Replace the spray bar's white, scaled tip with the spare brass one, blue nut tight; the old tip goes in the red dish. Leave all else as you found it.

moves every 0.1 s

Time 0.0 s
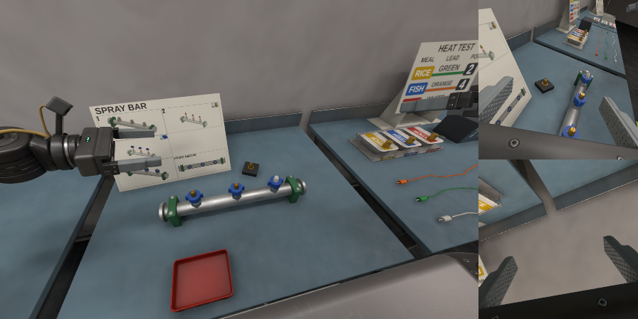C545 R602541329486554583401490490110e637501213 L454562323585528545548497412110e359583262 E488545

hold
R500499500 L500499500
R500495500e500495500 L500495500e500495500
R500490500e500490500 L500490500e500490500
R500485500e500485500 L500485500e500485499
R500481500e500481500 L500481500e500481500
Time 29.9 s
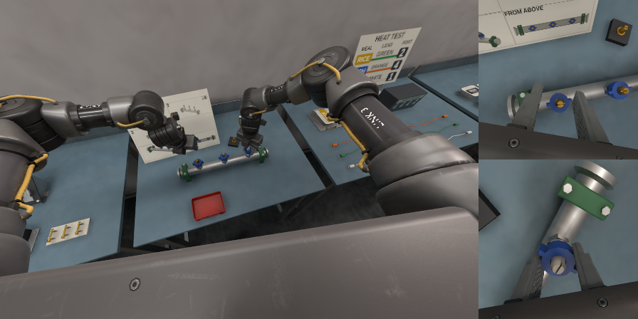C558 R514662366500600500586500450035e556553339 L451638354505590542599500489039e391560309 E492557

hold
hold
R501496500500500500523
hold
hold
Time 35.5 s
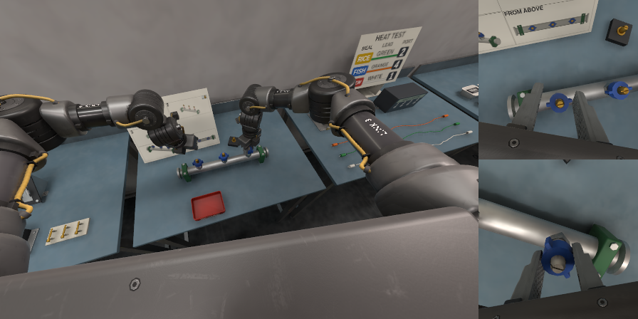C558 R514661366500600500558500581035e562565339 L451637354505590542599500489039e391560309 E492557

R500496500500446500500e494482502
R500496500500446500500
R500496500500445500500
R500496500500446500500
R500496499500446500500
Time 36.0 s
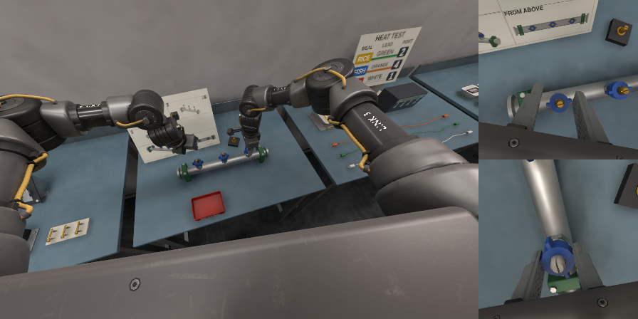C558 R514661366500600500465500593035e559558339 L451638354505590542599500489039e391560309 E492557

R500496499500446501500e494483501
R500496499500446500500e494486500
R500496499500446500500e498494500
R500496499500446501500e503497500
R500496499500446501500e503498500
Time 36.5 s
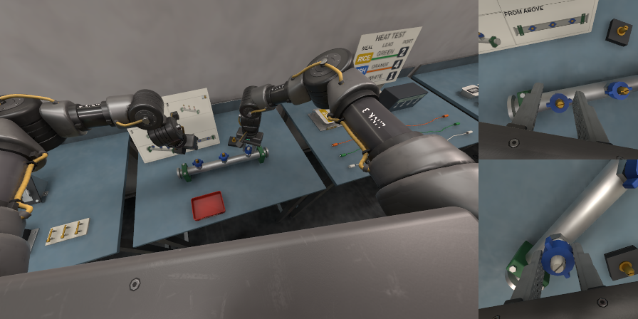C558 R514661366500600500403500523035e557554339 L451637354505590542599500489039e391560309 E492557

R500496499500446500500e501499500
R500496499500446500500e500497500
R500496499500446501500e502496500
R501496499500445500500e502500501
R501496499500446500500e503499500
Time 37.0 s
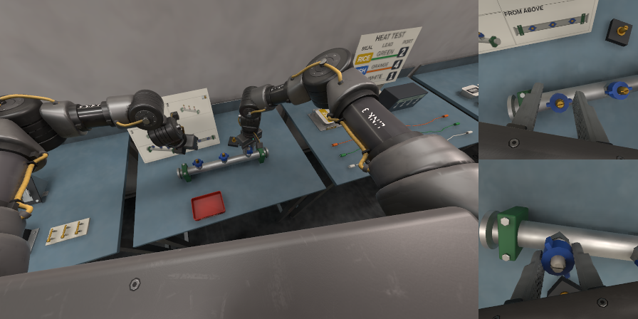C558 R514661366500600500427500431035e557554339 L451638354505590542599500489039e391560309 E492557

R501496499500446500500e502498500
R501496499500446500500e500498501
R501497499499446500500e499498500
R501497499500445500500e500495499
R501497500500446500500e500497500
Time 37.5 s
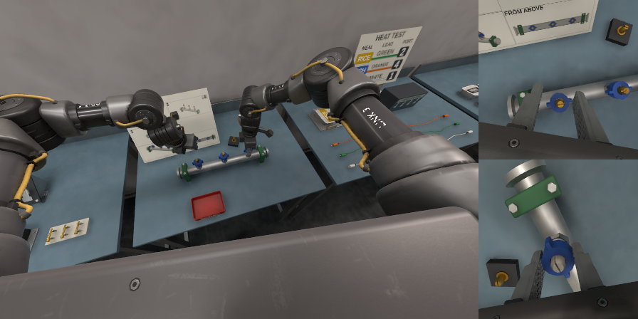C558 R514660366500600500517500401035e557553340 L451637354505590542599500489039e391560309 E492557

R501499500499458500500
R500501499499479500500
R500500500
hold
hold
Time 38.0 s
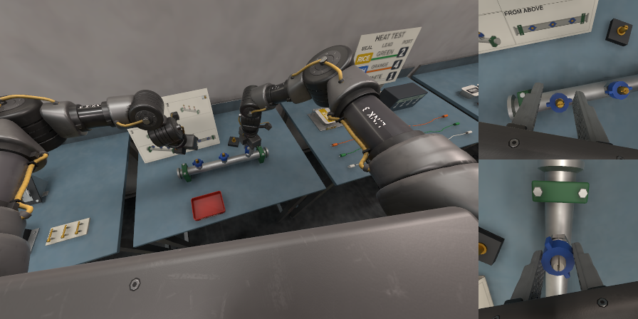C558 R514661366500600499552500415035e556553340 L451638354505590542599500489039e391560309 E492557

hold
R500492500
R500484500
R500477500
R502475499
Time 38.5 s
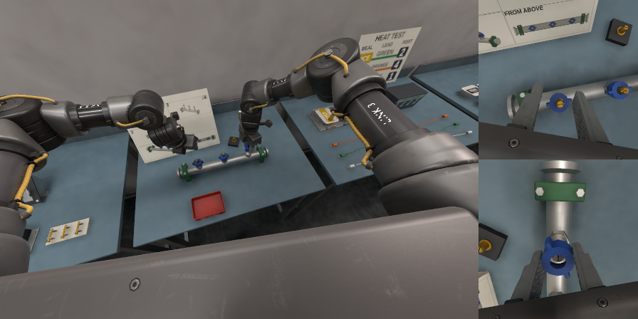C558 R514655366500600500552500415035e557549340 L451638354505590542599500489039e391560309 E492557

R508473502501500500500
R517474505503501500500 L502500500500500500503
R531482509506503500500 L511500502500502500500
R544491513509504500500 L522500504501504500506
R551497515510504500500e550500497 L535499507501506500500
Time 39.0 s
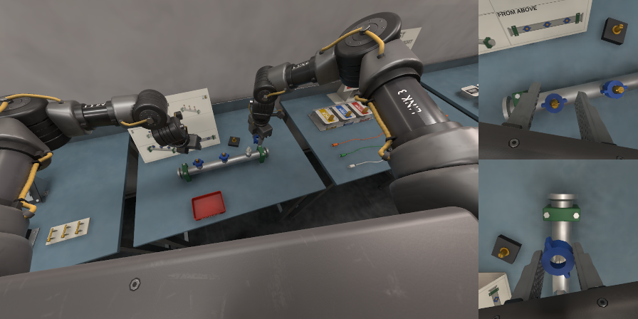C558 R527644370500600508549507413035e571539340 L456638355506590543599500487045e395561311 E492557

R552497515510504501500e555505494 L544499509502508500500
R552497515510505501500e557512491 L551499511502509500500
R552497515510505500500 L553499511502509499505
R550497515510504500500 L554499510502510499500
R548496514510504500500 L552499510502510499503
